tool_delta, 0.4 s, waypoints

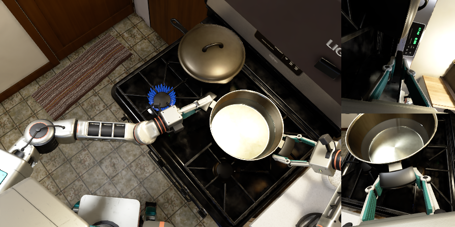R 405 998 221, -61 71 36, 52 1 86, 73. L 138 980 391, 88 1 47, 0 -100 1, 15. Camera 2029, 0 94 33, 100 0 0

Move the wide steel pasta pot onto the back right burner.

R502499497497500501491 L499498497499500501542
